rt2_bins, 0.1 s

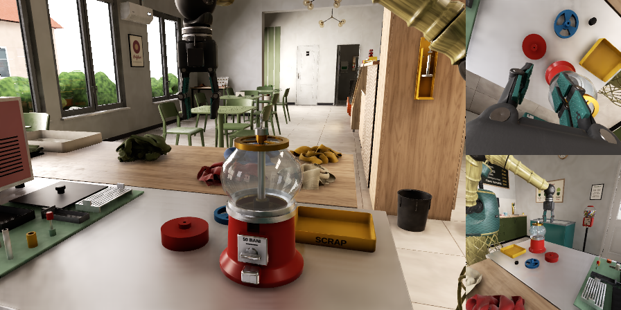R 819 -247 333, 0 0 -100, -97 24 0, 48. Base. Camera 903 513 415, -19 -95 -24, -98 20 -2

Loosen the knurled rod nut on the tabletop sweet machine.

0 119 137 137 129 127 114 145 128 128 128
